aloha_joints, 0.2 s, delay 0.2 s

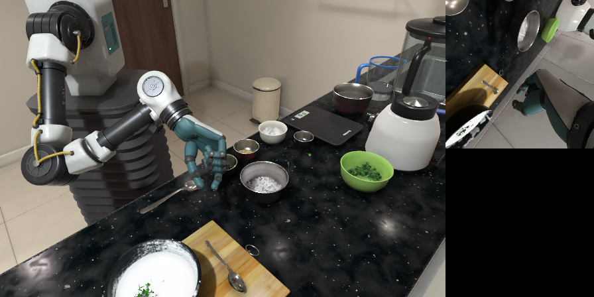R joints 2 44 127 3 -87 -36, 423 -484 151, 14 -88 -46, 87 33 -37, 6, tips 16 32 124, 16 62 125, 7 43 74, -10 40 66, -22 39 60. Torso joints 346. Camera 504 -908 544, -9 81 -58, 100 7 -5
[0.035, 0.775, 2.213, 0.049, -1.523, -0.622, 0.06, 0.016, 0.032, 0.124, 0.016, 0.062, 0.125, 0.007, 0.043, 0.074, -0.010, 0.040, 0.066, -0.022, 0.039, 0.060, 0.346]

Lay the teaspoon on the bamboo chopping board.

done
